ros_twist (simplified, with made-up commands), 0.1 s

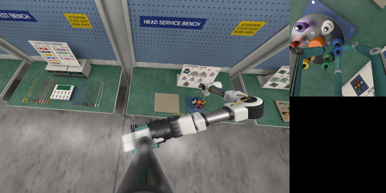R 246 -709 141, 3 0 -100, 96 -27 3, 13, tips 0 -13 199, 12 7 199, -10 6 199. Base. Camera 28 -28 1179, 35 -9 -93, -26 -96 -1

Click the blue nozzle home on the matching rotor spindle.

twist: {linear: {x: 0.000, y: 0.000, z: 0.000}, angular: {x: 0.00, y: 0.00, z: 0.00}}
gripper: {position: 0.000}
thumb: {thumb_x: 0.000, thumb_y: 0.000, thumb_z: 0.000}
index: {index_x: 0.000, index_y: 0.000, index_z: 0.000}
middle: {middle_x: 0.000, middle_y: 0.000, middle_z: 0.000}
cmd_vel: {linear: {x: 0.000, y: 0.000}, angular: {z: 0.00}}
